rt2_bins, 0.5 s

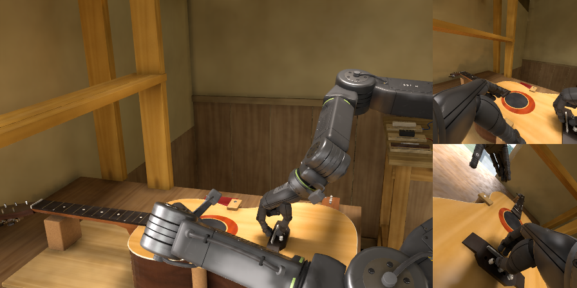R 496 123 1007, 4 -2 -100, 100 7 4, 9, tips 12 28 104, 20 49 105, 5 50 105, -9 36 49, -18 34 45. L 597 270 1075, -25 -68 -68, -87 48 -16, 81, tips 13 10 103, 18 -89 104, 3 -90 105, -11 -90 102, -24 -88 86. Base. Camera 279 904 1479, 38 -87 -32, -92 -39 -4

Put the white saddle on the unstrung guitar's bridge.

0 127 128 137 130 132 130 208 129 128 128 128 128 128 128 128 128 128 127 131 128 128 129 128 128 128 128 128 128 0 128 128 128 128 128 128 128 128 128 128 128 128 128 128 128 128 128 128
